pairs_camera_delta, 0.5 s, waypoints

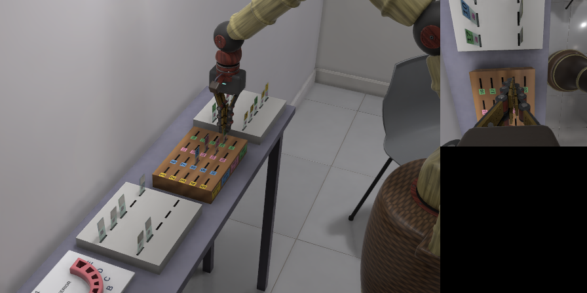R 16 -61 1817, -3 82 57, 92 25 -31, 0. Base. Camera 1083, 3 -82 -57

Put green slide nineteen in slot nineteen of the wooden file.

position x=+0 y=+1 z=+0 rotation rx=+0.0 ry=-0.7 rz=-0.4 grip=+16 | base forward=+0 left=+0 turn_left=+0.0
